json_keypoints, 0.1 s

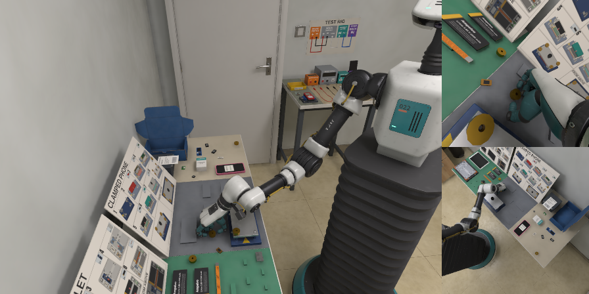R 559 -397 2, 0 0 -100, 86 -51 0, 23, tips 16 21 106, 17 74 107, 6 43 74, -9 40 66, -21 39 59. Base. Camera 991 143 839, -57 -62 -54, -71 70 -4
{"arm": {"points": [559.3, -397.6, 121.5, 540.9, -386.5, 1.5, 577.8, -408.3, 1.5], "thumb": [16.3, 20.6, 106.3], "index": [16.8, 73.5, 107.5], "middle": [6.4, 43.3, 74.3], "ring": [-9.5, 40.1, 65.6], "little": [-21.1, 39.2, 59.4]}, "base": [0.0, 0.0, 0.000]}

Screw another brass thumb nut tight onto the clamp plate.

{"arm": {"points": [559.4, -397.7, 121.9, 543.6, -388.2, 1.9, 575.2, -406.8, 1.9], "thumb": [16.3, 22.6, 106.3], "index": [16.8, 71.5, 107.5], "middle": [6.5, 43.2, 74.1], "ring": [-9.5, 40.1, 64.7], "little": [-20.9, 39.2, 59.3]}, "base": [-0.1, 0.0, 0.000]}
